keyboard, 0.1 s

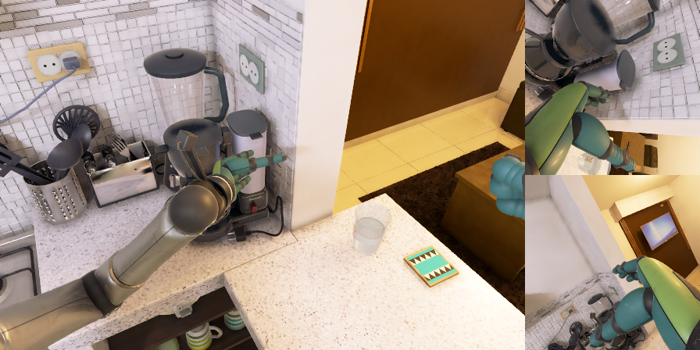R 100 155 111, -73 18 66, 55 -40 73, 96, tips 15 -12 123, 21 106 124, 4 106 125, -13 107 122, -28 104 102. L 0 462 606, 83 4 56, 50 -50 -71, 96, tips 15 12 123, 21 -106 124, 4 -106 125, -13 -107 122, -28 -104 102. Camera 767, 0 64 77, 100 0 0

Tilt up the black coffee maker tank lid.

L> a1 f4 w3 q1
